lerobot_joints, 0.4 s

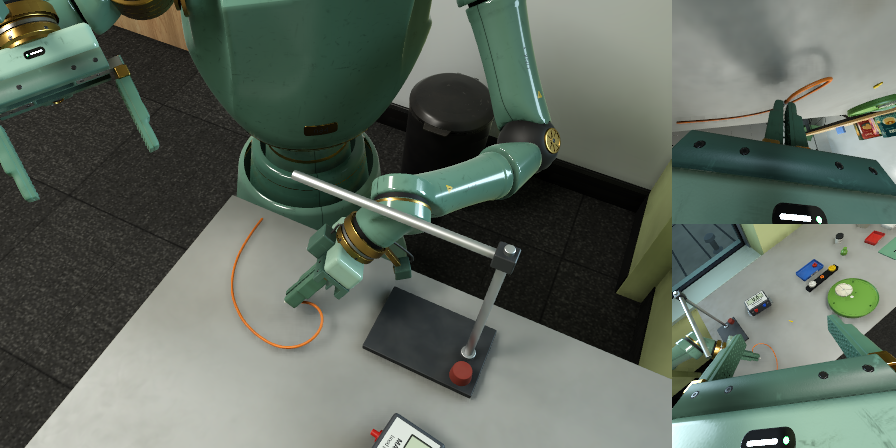R joints 62 74 -6 139 114 -100 -112, 477 -284 351, 74 29 -60, 35 -94 -2, 110. L joints 56 15 -60 102 79 -77 -28, 475 -98 37, 7 -70 -71, 89 -28 37, 4. Torso joints 185. Camera 917 -135 772, -60 13 -79, 21 98 0
{"right_j1.pos": 62.3, "right_j2.pos": 73.8, "right_j3.pos": -5.5, "right_j4.pos": 139.3, "right_j5.pos": 113.6, "right_j6.pos": -100.0, "right_j7.pos": -112.5, "right_grip.pos": 100, "left_j1.pos": 56.1, "left_j2.pos": 14.6, "left_j3.pos": -59.5, "left_j4.pos": 102.2, "left_j5.pos": 79.1, "left_j6.pos": -77.5, "left_j7.pos": -28.5, "left_grip.pos": 4, "t1.pos": 185.1}

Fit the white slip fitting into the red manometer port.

{"right_j1.pos": 62.3, "right_j2.pos": 73.8, "right_j3.pos": -5.5, "right_j4.pos": 139.3, "right_j5.pos": 113.6, "right_j6.pos": -100.0, "right_j7.pos": -112.4, "right_grip.pos": 100, "left_j1.pos": 56.0, "left_j2.pos": 16.9, "left_j3.pos": -63.8, "left_j4.pos": 109.9, "left_j5.pos": 57.9, "left_j6.pos": -74.4, "left_j7.pos": -43.0, "left_grip.pos": 2, "t1.pos": 185.1}
